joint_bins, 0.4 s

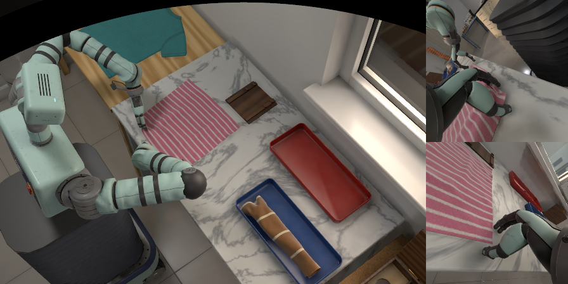R joints 93 51 -109 133 74 -108 173, 398 -158 13, 0 -1 -100, 91 -42 0, 45, tips 12 10 105, 18 68 106, 3 68 105. L joints 73 64 -82 109 127 -55 -48, 403 130 13, 0 0 -100, 29 96 0, 47, tips 13 -11 104, 18 -69 105, 5 -74 104. Torso joints 223. Base. Camera 78 -982 1694, 26 44 -86, 83 -56 -4

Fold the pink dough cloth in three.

148 144 139 143 147 130 111 141 128 128 128 128 128 128 128 128 128 143 142 134 142 135 124 151 139 128 128 128 128 128 128 127 133 130 128 128 128 128
